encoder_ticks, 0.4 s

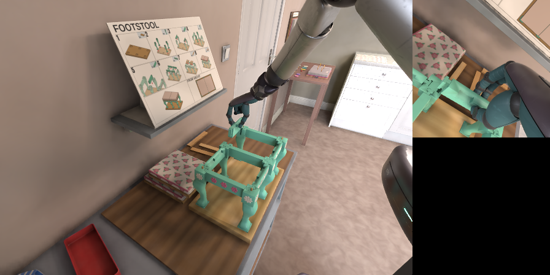R joints 11 54 -39 95 -83 -45 81, 548 -278 261, 1 7 -100, 99 -13 0, 12, tips 15 32 124, 24 59 125, 7 59 125, -10 43 56, -22 42 51. Torso joints 867. Base. Camera 408 422 659, 30 -78 -55, -93 -36 1
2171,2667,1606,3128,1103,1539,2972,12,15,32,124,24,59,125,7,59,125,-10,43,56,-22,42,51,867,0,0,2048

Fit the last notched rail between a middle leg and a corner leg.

2167,2677,1611,3130,1131,1568,2985,0,17,48,119,23,51,122,6,50,121,-10,43,55,-22,42,51,867,0,0,2048
